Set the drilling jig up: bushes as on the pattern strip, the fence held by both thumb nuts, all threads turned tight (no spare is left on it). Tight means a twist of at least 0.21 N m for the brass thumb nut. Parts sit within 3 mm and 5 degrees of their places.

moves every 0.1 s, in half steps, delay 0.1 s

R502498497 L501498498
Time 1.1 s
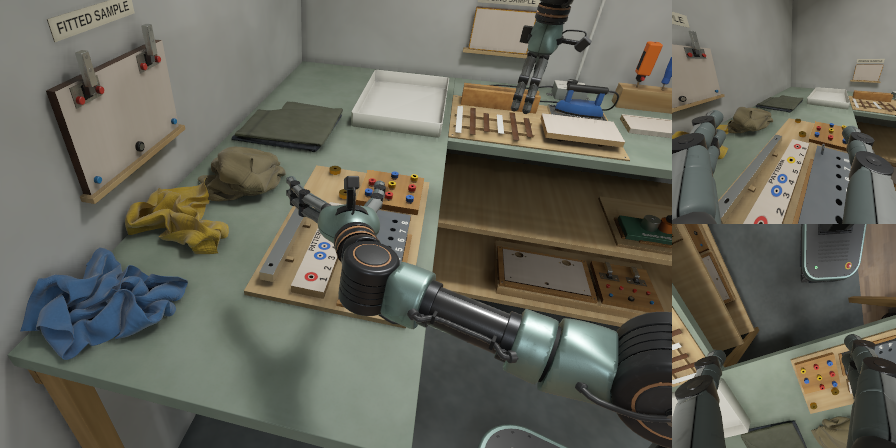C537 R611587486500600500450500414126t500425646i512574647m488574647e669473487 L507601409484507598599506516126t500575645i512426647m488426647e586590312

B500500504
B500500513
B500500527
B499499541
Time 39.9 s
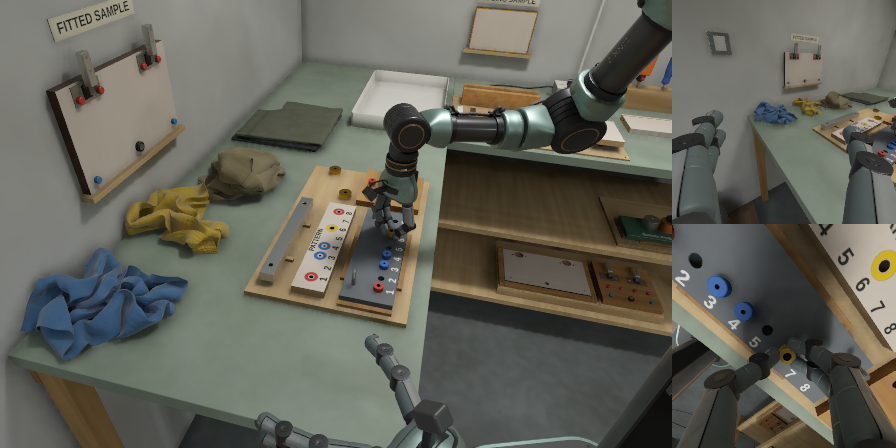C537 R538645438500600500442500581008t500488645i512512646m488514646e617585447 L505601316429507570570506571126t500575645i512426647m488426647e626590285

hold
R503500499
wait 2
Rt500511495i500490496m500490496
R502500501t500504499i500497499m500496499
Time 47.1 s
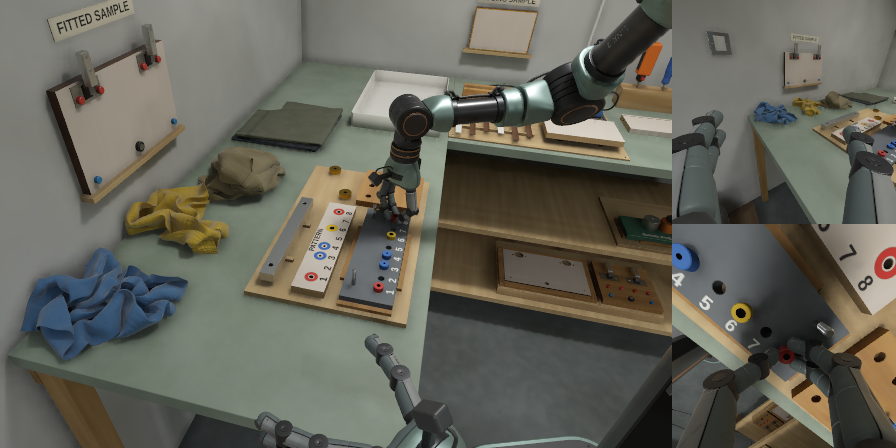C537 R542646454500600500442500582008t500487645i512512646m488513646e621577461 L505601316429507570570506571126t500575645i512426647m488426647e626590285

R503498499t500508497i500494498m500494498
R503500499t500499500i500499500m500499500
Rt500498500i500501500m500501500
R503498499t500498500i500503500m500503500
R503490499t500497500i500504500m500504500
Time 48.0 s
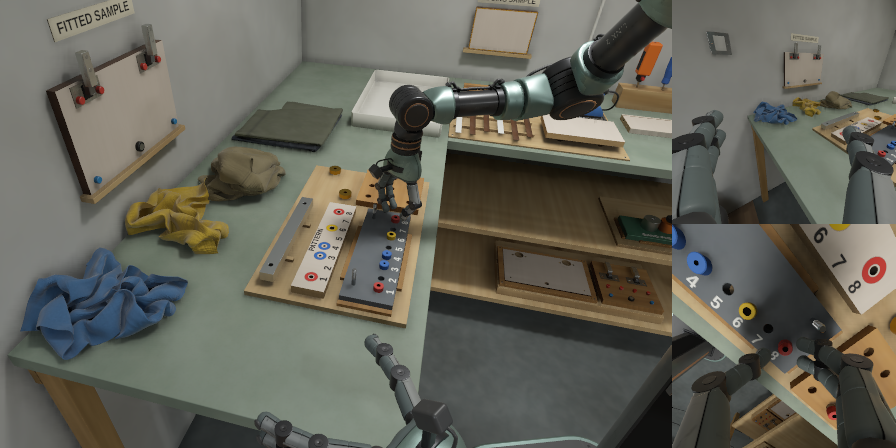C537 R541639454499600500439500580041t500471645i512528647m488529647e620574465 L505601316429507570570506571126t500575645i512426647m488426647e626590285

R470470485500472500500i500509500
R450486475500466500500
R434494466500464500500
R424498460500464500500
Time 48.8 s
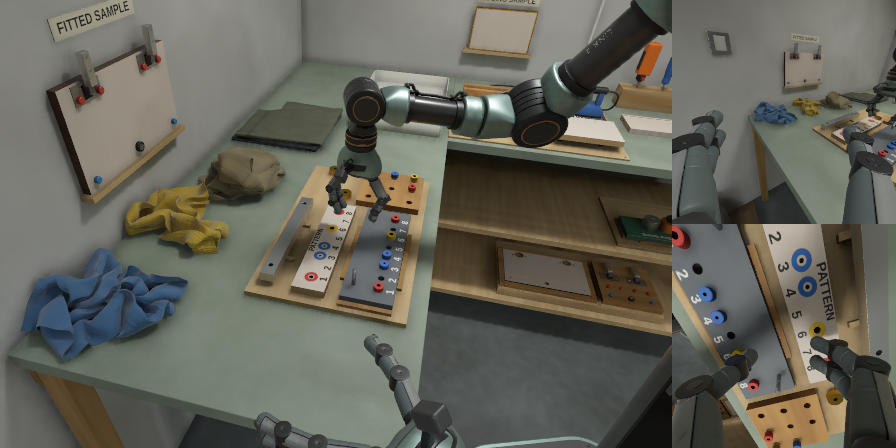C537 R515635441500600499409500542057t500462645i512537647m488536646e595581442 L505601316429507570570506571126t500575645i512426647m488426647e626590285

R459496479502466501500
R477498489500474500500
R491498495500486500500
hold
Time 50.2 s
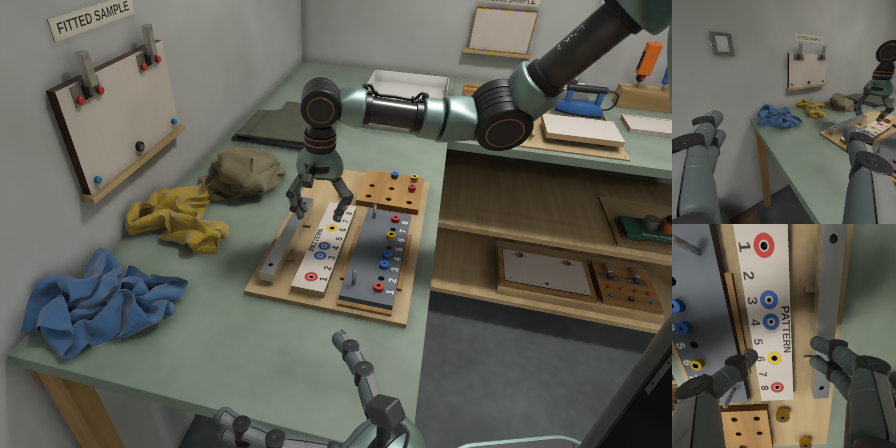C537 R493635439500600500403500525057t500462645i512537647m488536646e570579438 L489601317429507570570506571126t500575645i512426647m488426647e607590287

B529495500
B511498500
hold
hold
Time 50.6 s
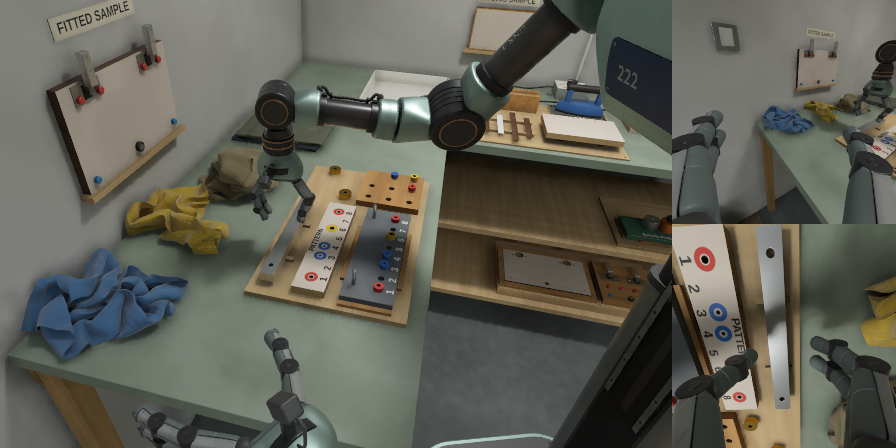C537 R482636440501600500403501525057t500462645i512537647m488536646e564580440 L477601318429508570570505571126t500575645i512426647m488426647e601591287

hold
hold
hold
hold
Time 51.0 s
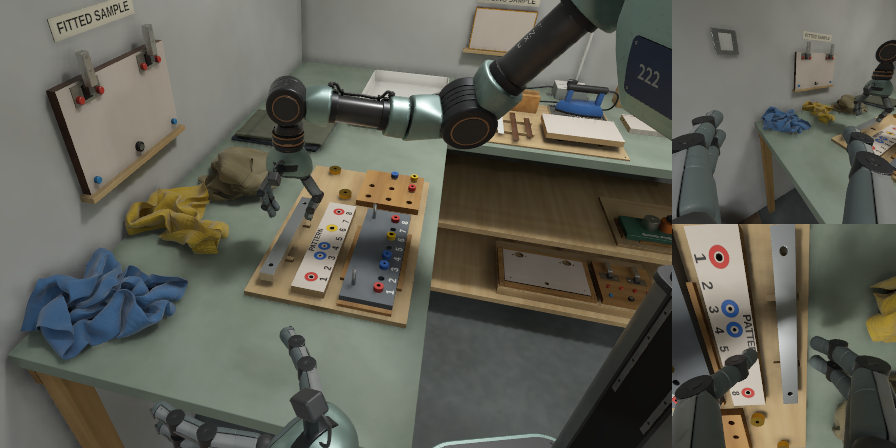C537 R484635440500600500403500525057t500462645i512537647m488536646e563579439 L480601318429507570570506571126t500575645i512426647m488426647e600590287

hold
hold
hold
hold
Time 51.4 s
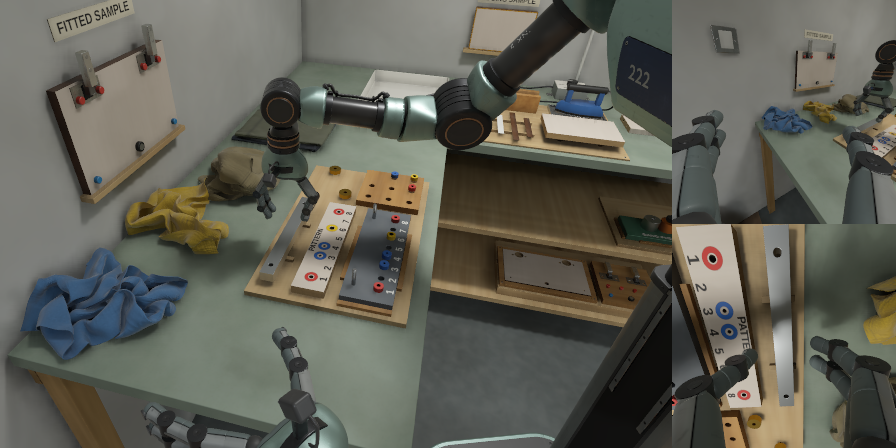C537 R484635440500600500403500525057t500462645i512537647m488536646e563579439 L480601318429507570570506571126t500575645i512426647m488426647e600590287

R502516501t500505500i500495500m500495500
R503532502
R506544501i500495500
R504544500t500505500i500495500m500495500
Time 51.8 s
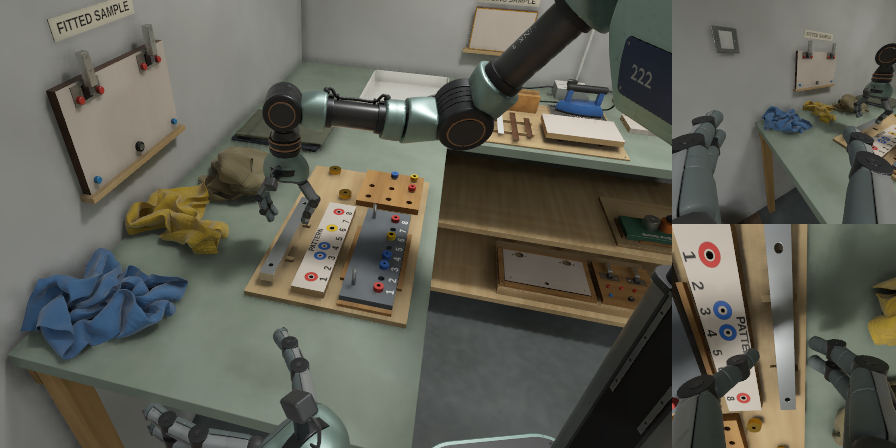C537 R484639440500600500403500525050t500466645i512533647m488533646e563580438 L479601318429507570570506571126t500575645i512426647m488426647e600590287

R504540500i500495500m500495500
R503534499t500504500i500495500m500495500
R501520498t500504500i500495500m500495500
Rt500504500i500495500m500495500
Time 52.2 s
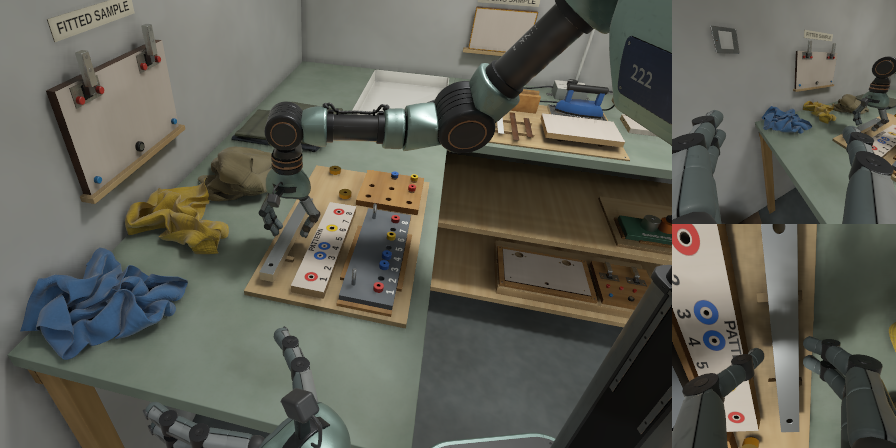C537 R484648440500600500403500525041t500470645i512528647m488528646e563580437 L479601318429507570570506571126t500575645i512426647m488426647e600590287

Rt500504500i500495500m500495500
Rt500504500i500495500m500495500
Rt500504500i500495500m500495500
Rt500504500i500495500m500495500
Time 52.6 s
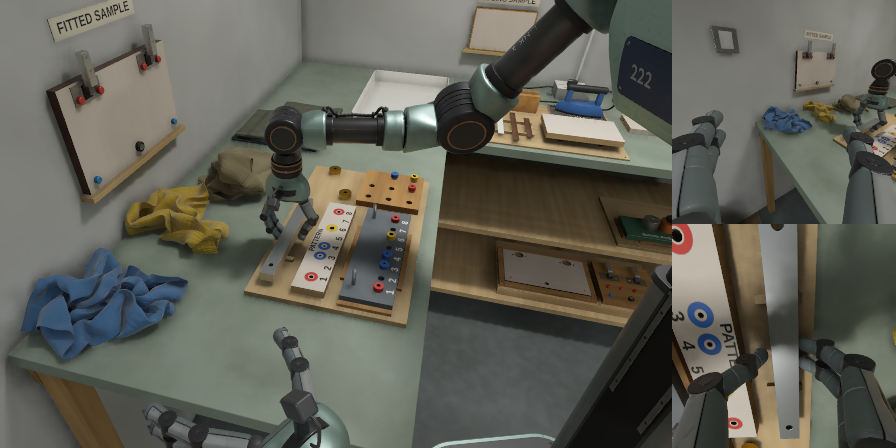C537 R484648440500600500403500525031t500475645i512523647m488523647e563580437 L479601318429507570570506571126t500575645i512426647m488426647e600590287

Rt500504500i500500499m500501500
Rt500504501i500501500
Rt500505499i500495499m500495499
Rt500515494i500485496m500485496
Rt500525487i500475490m500477491
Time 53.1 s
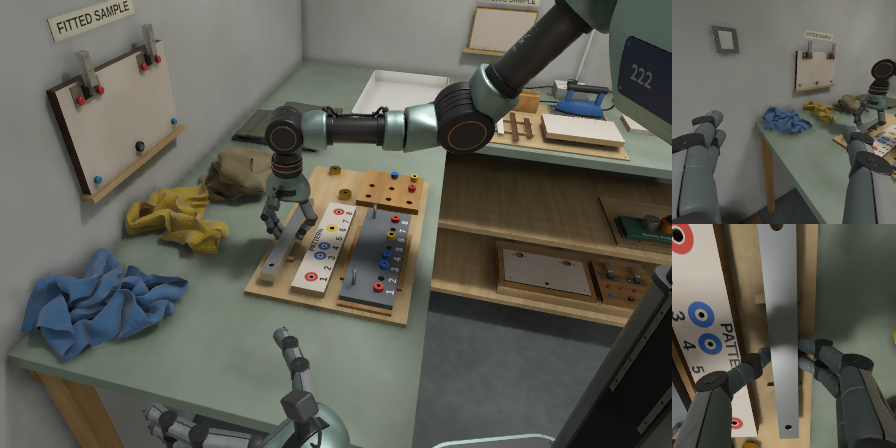C537 R484648440500600500403500525025t500479646i512521647m488521647e563580437 L479601318429507570570506571126t500575645i512426647m488426647e600590287

R503496499t500527485i500475489m500476490
R503488499t500529485i500475489m500476490
R503474499t500528486i500475490
R509450496
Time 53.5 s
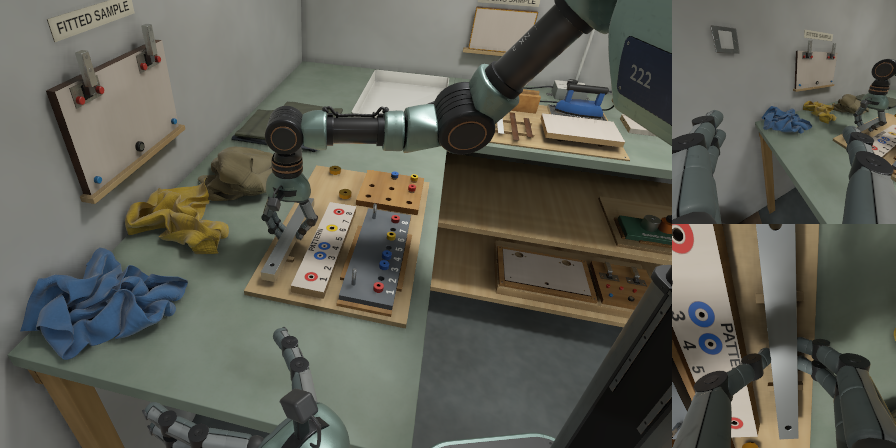C537 R484648440500600500403500525022t500480644i512519646m488519646e564580437 L479601318429507570570506571126t500575645i512426647m488426647e600590287

R520432493
R540428491
R556438487
R573464482
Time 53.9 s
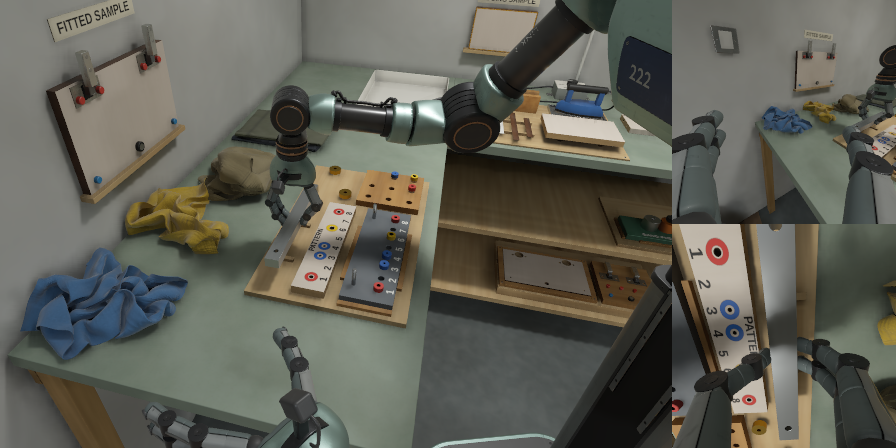C537 R490635439500600500403500525022t500480645i512519647m488519646e571582442 L479601318429507570570506571126t500575645i512426647m488426647e600590287

R582484478
R588494477
R586496476
R585498478
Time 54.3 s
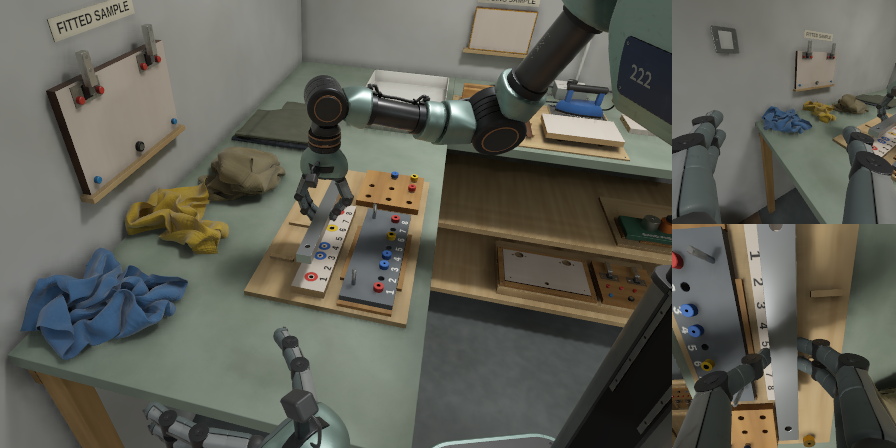C537 R506632435500600500403500525022t500480645i512519647m488519646e587586446 L479601318429507570570506571126t500575645i512426647m488426647e600590287

R578498481
R568498482
R549500487
R530506492
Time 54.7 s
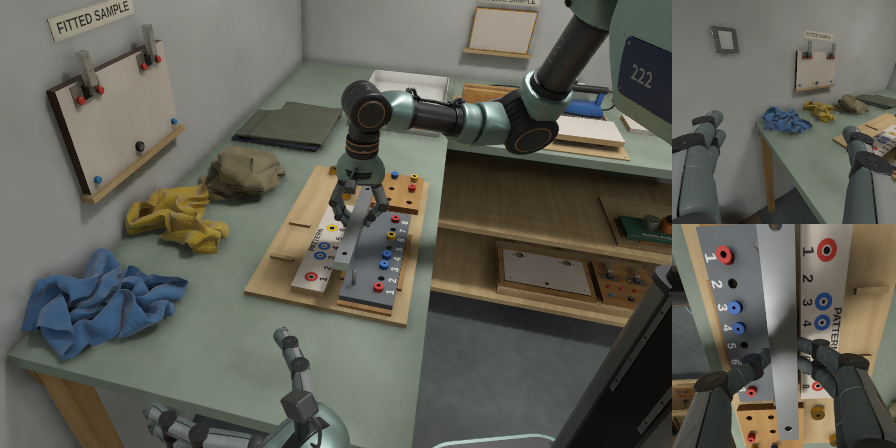C537 R521633431500600500403500525022t500480645i512519647m488519646e599586448 L479601318429507570570506571126t500575645i512426647m488426647e600590287

R515510495
R506506497
hold
hold
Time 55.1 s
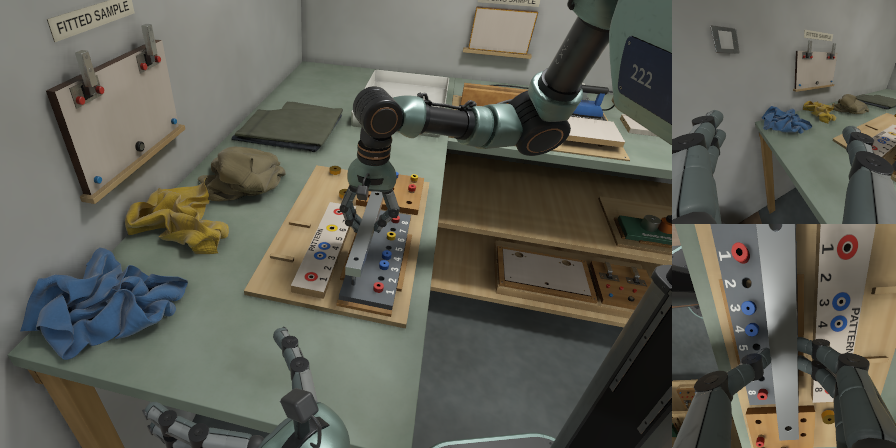C537 R524635430500600500403500525022t500480645i512519647m488519646e601586447 L479601318429507570570506571126t500575645i512426647m488426647e600590287

hold
R503498499
R500502500
R500506500
R500506500
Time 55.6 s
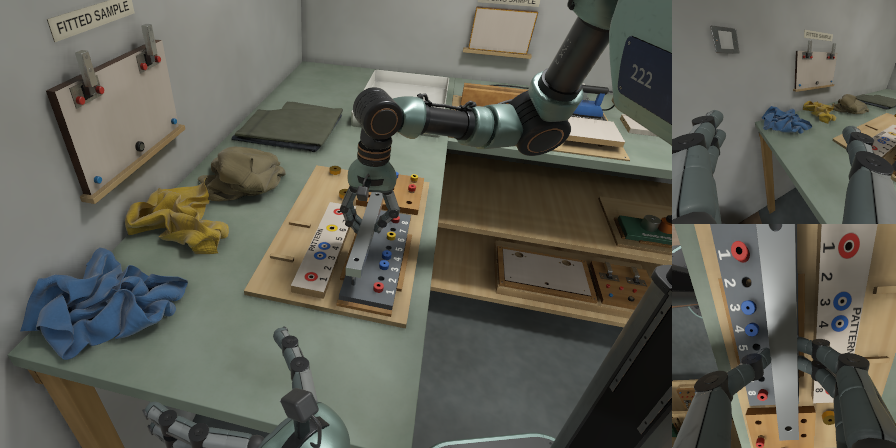C537 R524636430500600500403500525022t500480645i512519647m488519646e601586447 L479601318429507570570506571126t500575645i512426647m488426647e600590287

R503506499
R503508499
R504508498
R504506498
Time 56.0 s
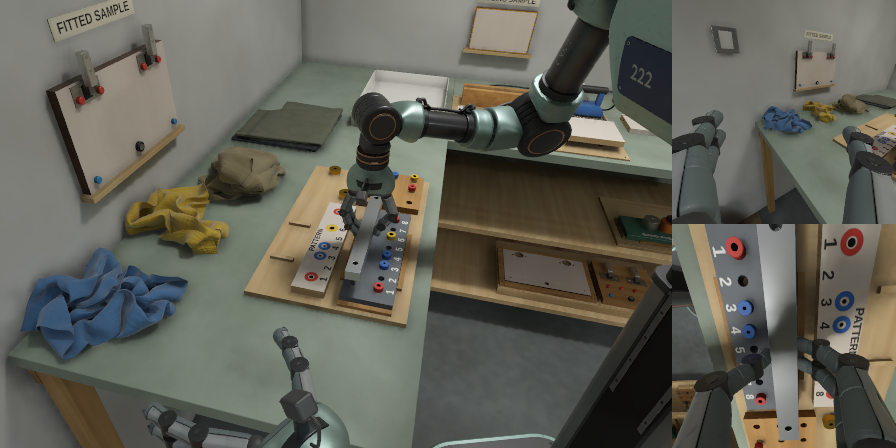C537 R524638430500600500403500525022t500480645i512519647m488519646e601587446 L479601318429507570570506571126t500575645i512426647m488426647e600590287

R503506499
R503506499
R503506499
R503506499
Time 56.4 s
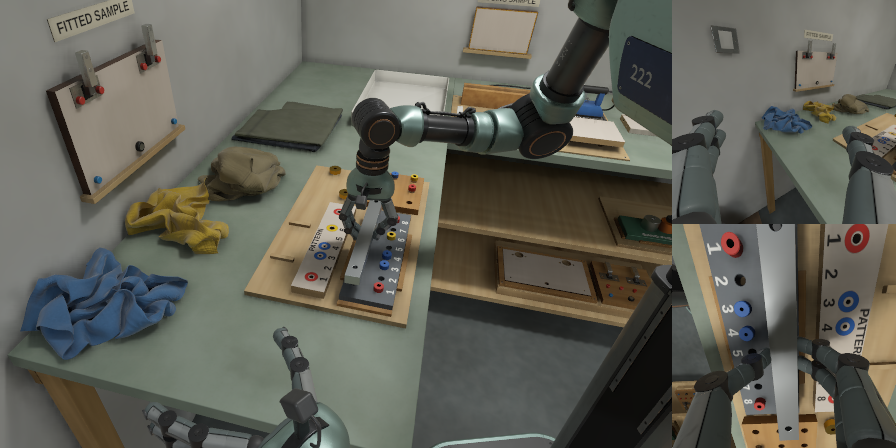C537 R524640430500600500403500525022t500480644i512519647m488519646e602587445 L479601318429507570570506571126t500575645i512426647m488426647e600590287

R503508499
R503508499
R503506499
R503510499
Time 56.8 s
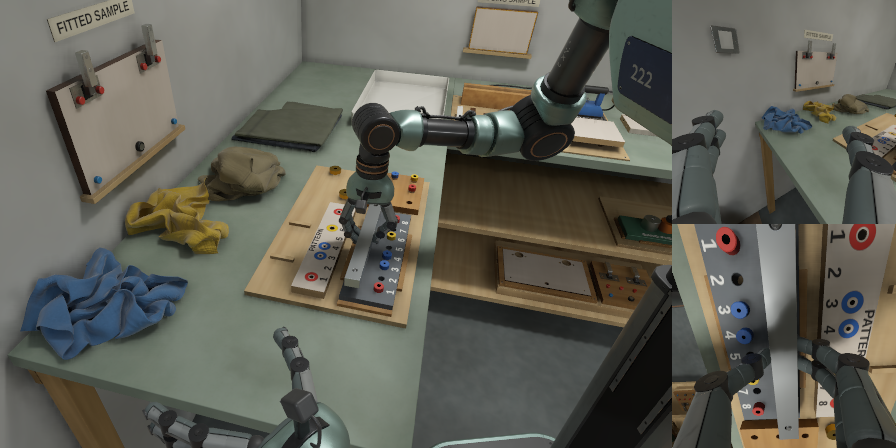C537 R524642430500600500403500525022t500480644i512519647m488519646e602587445 L479601318429507570570506571126t500575645i512426647m488426647e600590287

R503496499
hold
hold
hold
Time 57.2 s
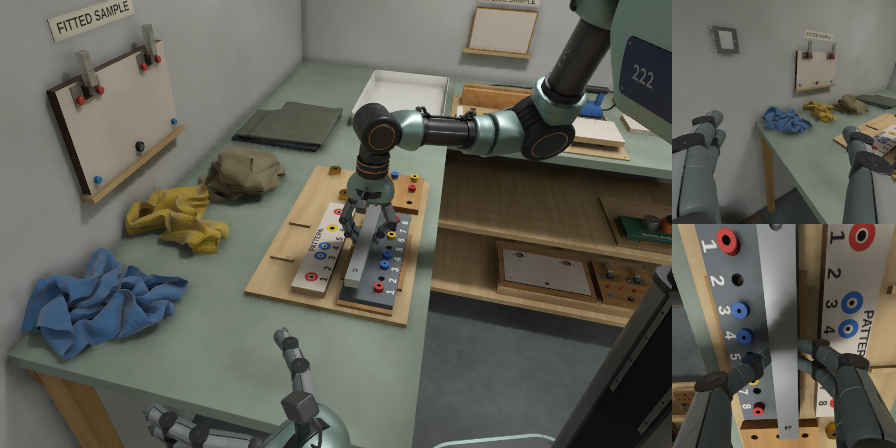C537 R524642430500600500403500525022t500480644i512519647m488519646e602587445 L479601318429507570570506571126t500575645i512426647m488426647e600590287

hold
hold
hold
R502500501
R500504500
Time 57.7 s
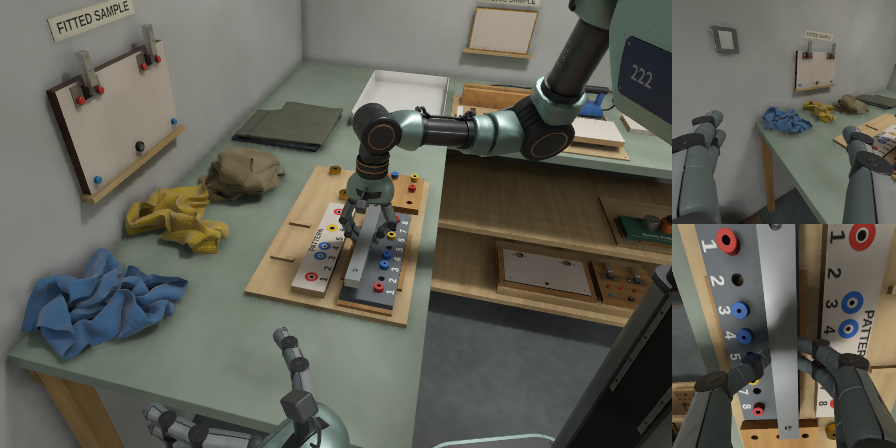C537 R524642430500600500403500525022t500480644i512519647m488519646e602587445 L479601318429507570570506571126t500575645i512426647m488426647e600590287

R501508498
R503512499
R502496501
hold
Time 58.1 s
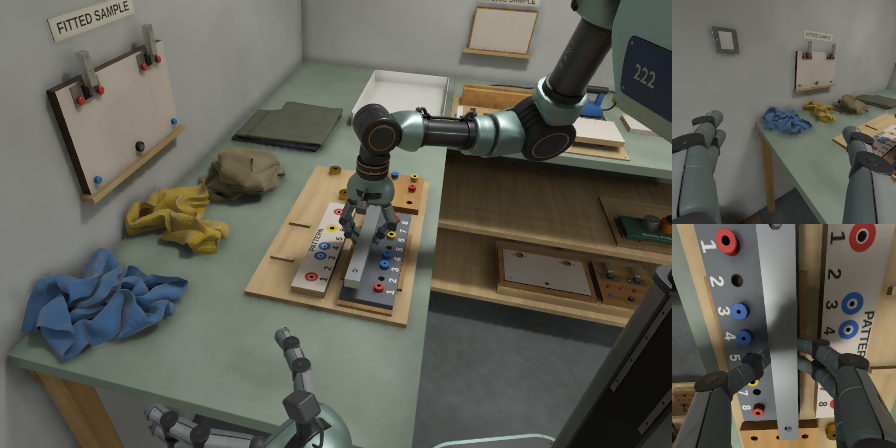C537 R524642430500600500403500525022t500480644i512519647m488519646e602587444 L480601318429507570570506571126t500575645i512426647m488426647e600590287

hold
hold
hold
hold
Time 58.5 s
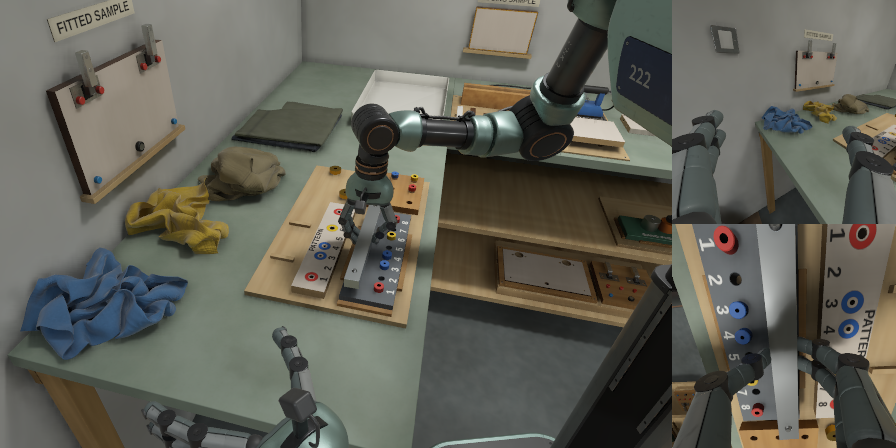C537 R524642430500600500403500525022t500480644i512519647m488519646e602587445 L479601318429507570570506571126t500575645i512426647m488426647e600590287

R501496498
R501502498
R501504498
R503504499
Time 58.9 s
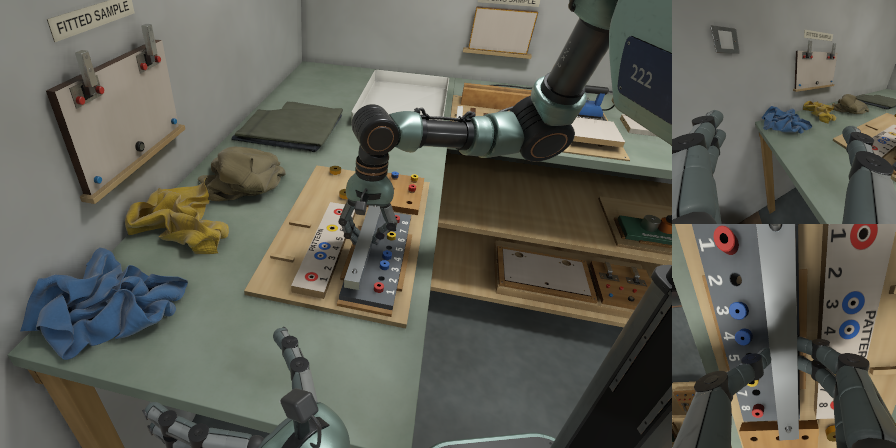C537 R524643430500600500403500525022t500480644i512519647m488519646e602587444 L479601318429507570570506571126t500575645i512426647m488426647e600590287

R503504499
R503506499
R503506499
R503504499
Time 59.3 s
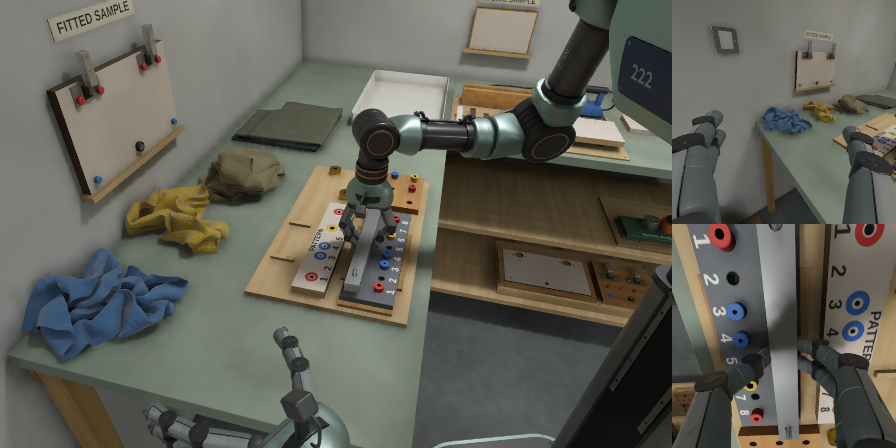C537 R524645430500600500403500525022t500480644i512519647m488519646e602588443 L479601318429507570570506571126t500575645i512426647m488426647e600590287

R503502499
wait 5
R502498501
hold
hold
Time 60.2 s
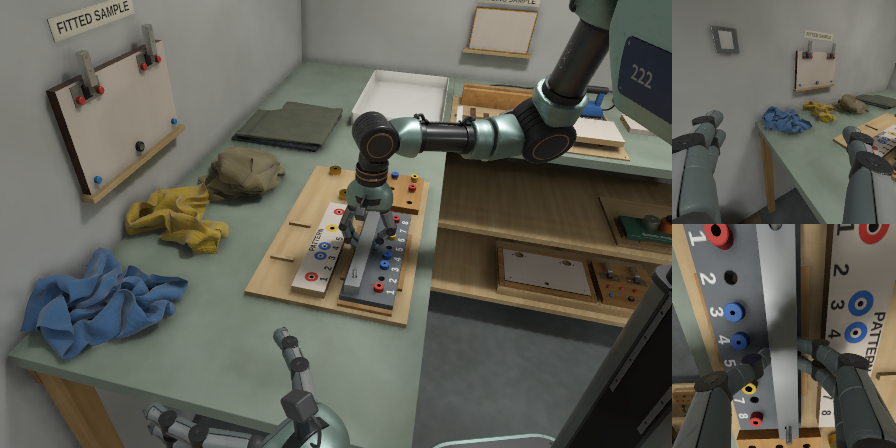C537 R524646430500600500403500525022t500480644i512519647m488519646e602588443 L479601318429507570570506571126t500575645i512426647m488426647e600590287

hold
R503500499t500515494i500487495m500488496
R503502499t500501500i500499500m500499500
Rt500499500i500501500m500501500
R502500501500498500500t500498500i500503500m500503500
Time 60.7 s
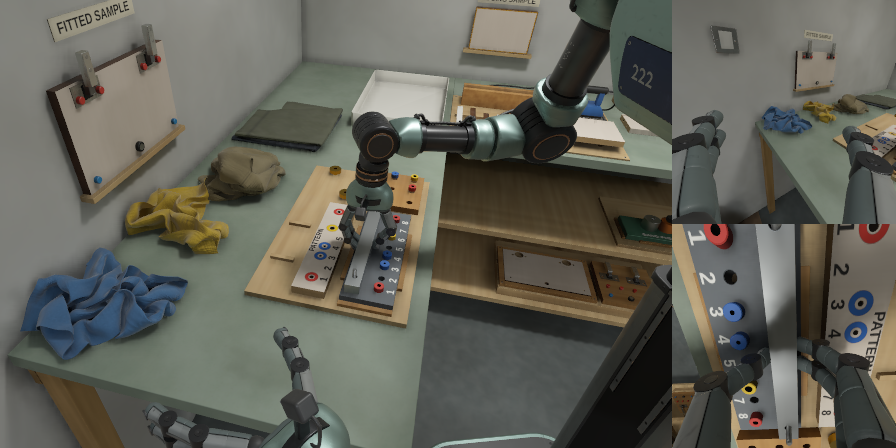C537 R524646430500600500403500525024t500479645i512520647m488520646e602588443 L479601318429507570570506571126t500575645i512426647m488426647e600590287

R502490501t500497500i500504500m500504500
R501476503500494500500t500492500i500509500m500509500
R499460513500474500500t500489500i500510500m500510500
R497454529500450500500t500493500
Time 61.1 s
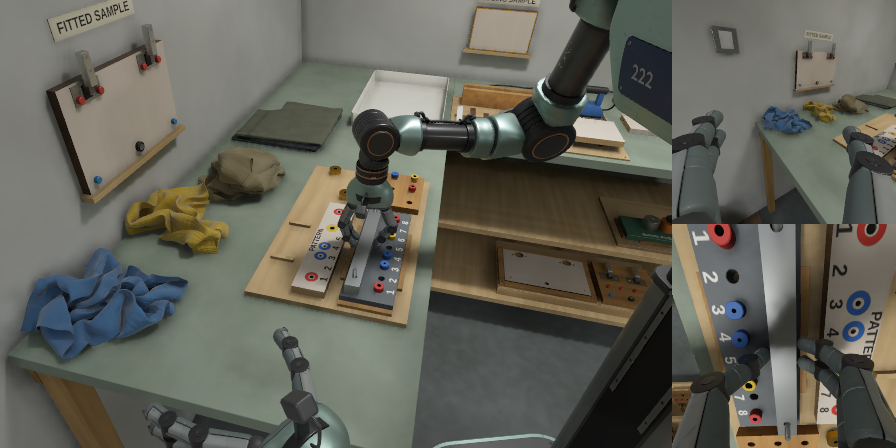C537 R524643431500600500402500521036t500473645i512526647m488526647e602587446 L479601318429507570570506571126t500575645i512426647m488426647e600590287

R494468554500426500500t500496500m500504500
R491486578500414500500
R489496598500408500500
R485498609500406500500
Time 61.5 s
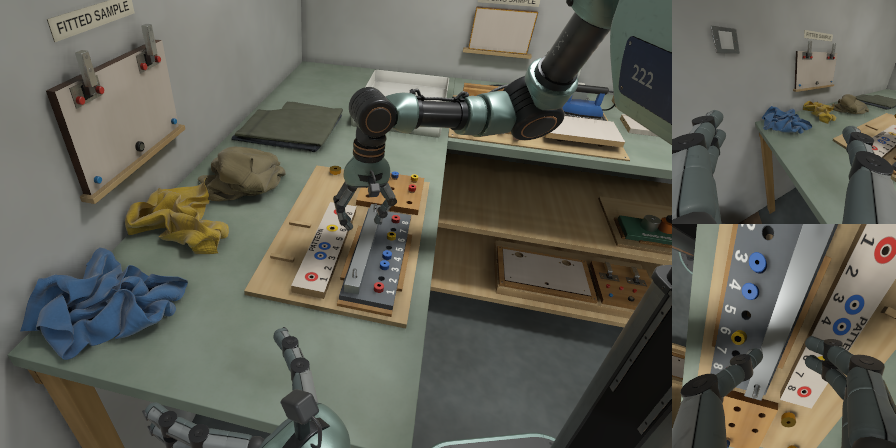C537 R522638443500600500405500468047t500468645i512532647m488531647e599578463 L479601318429507570570506571126t500575645i512426647m488426647e600590287

R485498614500404500500
R486498612500406500500
R485500605500408500500
R485504600500408500500
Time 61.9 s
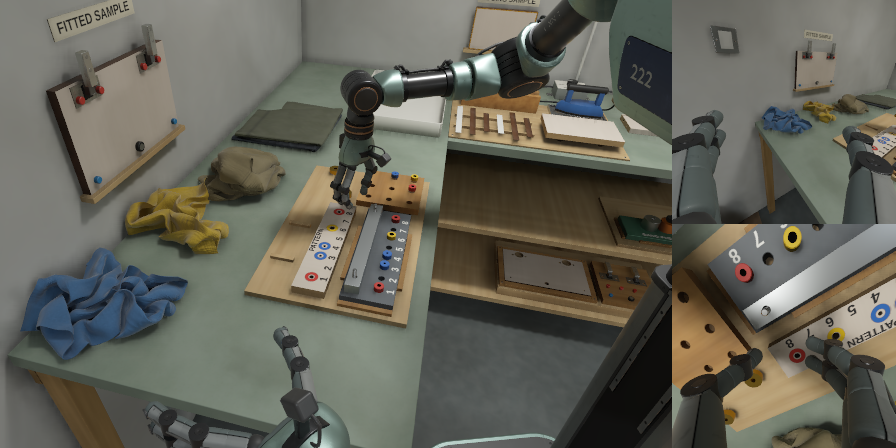C537 R518638467500600500446500416047t500467645i512532647m488531647e595565477 L479601318429507570570506571126t500575645i512426647m488426647e600590287

R488520583501414503500
R494534566501422503500
R498534538502448501500
R500524516503474499500
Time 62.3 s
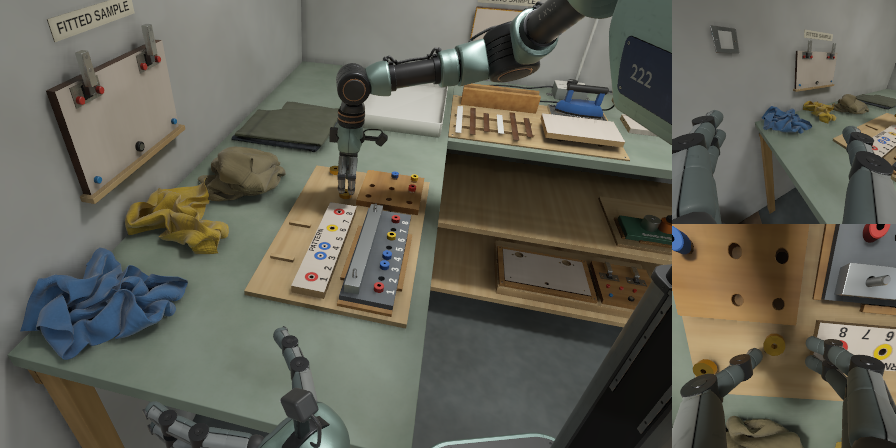C537 R515643484500600499501499400047t500467645i512532647m488531647e592564477 L479601318429507570570506571126t500575645i512426647m488426647e600590287

R501510503502492501500
R503502499500498500500
hold
hold
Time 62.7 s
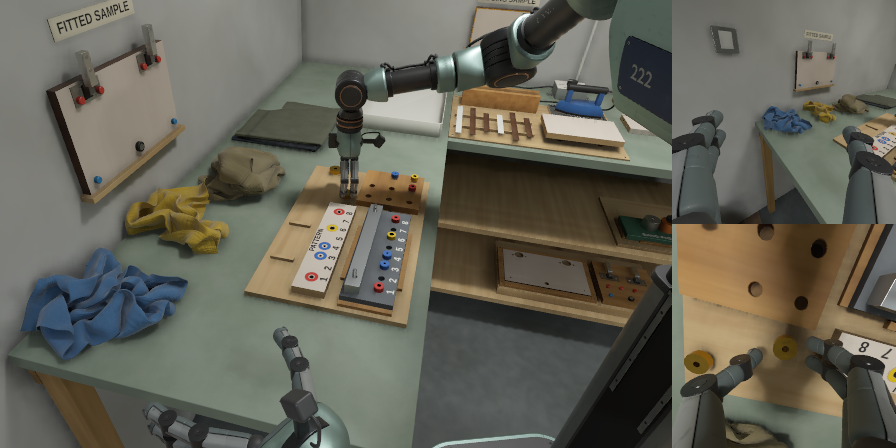C537 R515646485500600499508499400047t500467645i512532647m488531647e591565476 L479601318429507570570506571126t500575645i512426647m488426647e600590287

R501506498t500503500i500496500m500497500
R501516498502500501500t500504500i500495500m500495500
R501520498t500504500i500495500
R499518497t500504500i500494500m500495500
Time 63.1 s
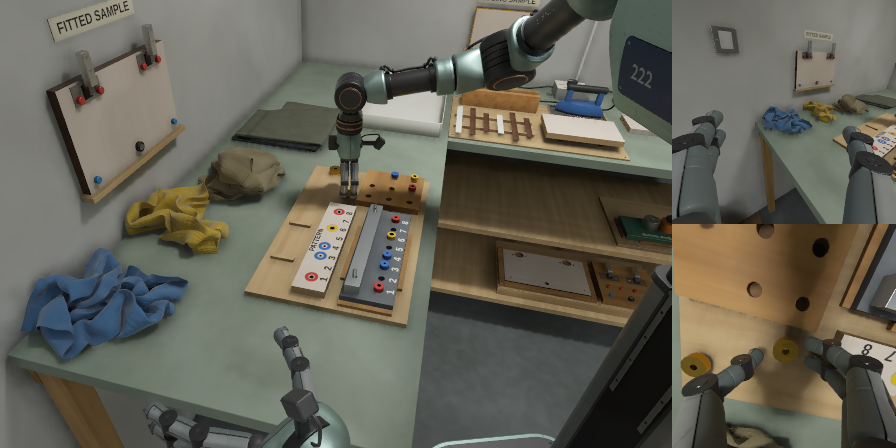C537 R515648485500600500508500400041t500470645i512529647m488528647e591567474 L479601318429507570570506571126t500575645i512426647m488426647e600590287

R501510498t500504500i500494500m500495500
Rt500504500i500494500m500495500
Rt500504500i500494500m500495500
Rt500504500i500494500m500495500
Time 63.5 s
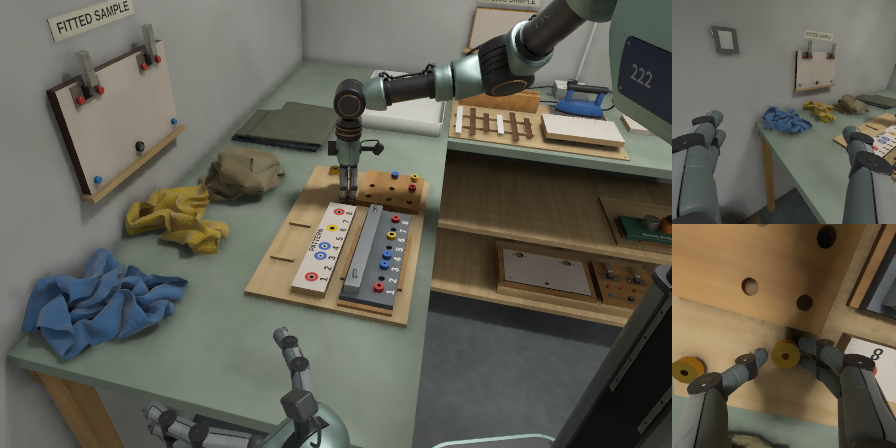C537 R515650485500600500508500400031t500475645i512522647m488523647e590568473 L479601318429507570570506571126t500575645i512426647m488426647e600590287

Rt500504500i500494500m500495500
Rt500504501i500494500m500495500
Rt500502500i500498499m500498500
Rt500507497i500495497m500495498
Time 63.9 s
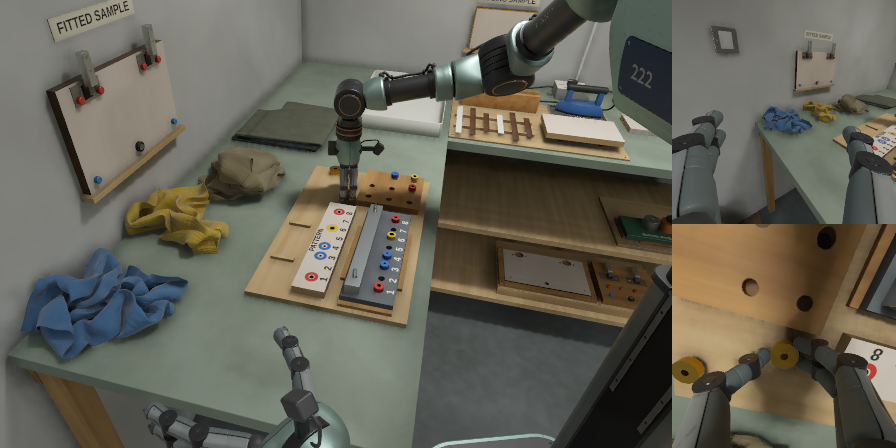C537 R515650485500600500508500400025t500477646i512518648m488519647e590568473 L479601318429507570570506571126t500575645i512426647m488426647e600590287

Rt500512495i500492496m500492497
Rt500513495i500490496m500491496
R502486497500498500500i500490497m500490497
R501472494500494500500
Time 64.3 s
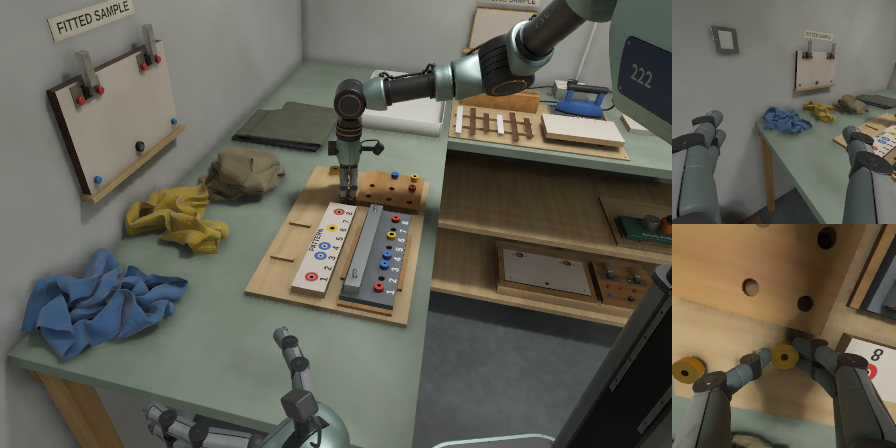C537 R515650485500600500508500400022t500479645i512517646m488519646e590568473 L479601318429507570570506571126t500575645i512426647m488426647e600590287

R502448485500484500500t500512496
R502430469500474500500
R503428446500466500500
R505442429500464500500
